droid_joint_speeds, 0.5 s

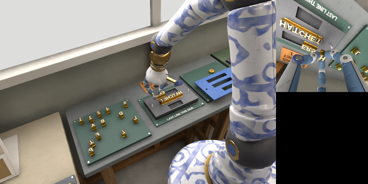R joints 35 20 15 121 -4 34 -83, 443 -143 68, 12 1 -99, 42 90 6, 15, tips 0 -13 146, 15 8 147, -14 8 146. Torso joints 528. Base. Camera 89 346 665, 49 -53 -69, -78 -63 -6

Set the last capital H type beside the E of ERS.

[0.33, 0.06, -0.01, -0.06, 0.06, -0.04, -0.42, 1.00, 0.000, 0.000, 0.000, 0.000, 0.000, 0.000, 0.000, 0.000, 0.000, 0.000, 0.000, 0.000, 0.000]
